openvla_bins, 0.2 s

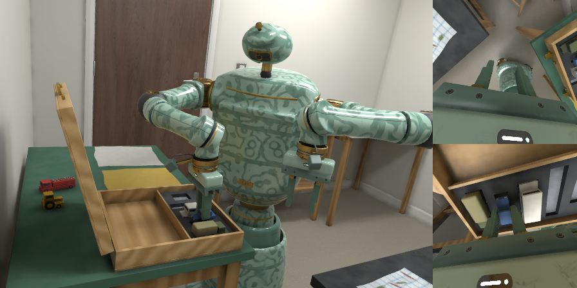R -34 175 860, -5 95 30, -43 -29 85, 24. L 203 145 802, -12 96 26, -91 -21 36, 44. Base. Camera 464, 12 -96 -26

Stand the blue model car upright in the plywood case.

126 133 128 132 131 118 50 128 128 128 128 128 128 102 128 128 128
